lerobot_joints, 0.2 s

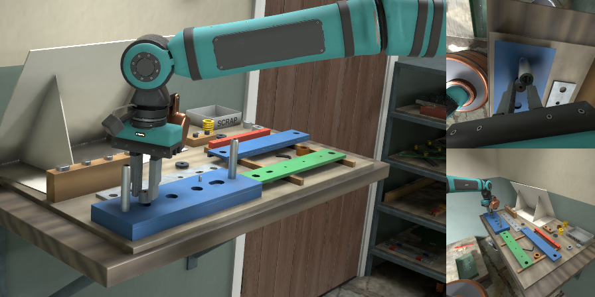R joints -64 3 101 0 76 109, 333 556 68, 0 0 -100, 71 71 0, 21. Base. Camera -734 896 493, 87 -39 -29, -39 -92 7
{"j1.pos": -63.9, "j2.pos": 2.7, "j3.pos": 101.2, "j4.pos": 0.0, "j5.pos": 76.0, "j6.pos": 108.9, "grip.pos": 19, "forward.pos": 0.0, "left.pos": 0.0, "turn_left.pos": 0.0}

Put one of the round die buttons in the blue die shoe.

{"j1.pos": -64.1, "j2.pos": 2.7, "j3.pos": 102.1, "j4.pos": -0.2, "j5.pos": 74.8, "j6.pos": 109.1, "grip.pos": 0, "forward.pos": 0.0, "left.pos": -0.1, "turn_left.pos": 0.0}
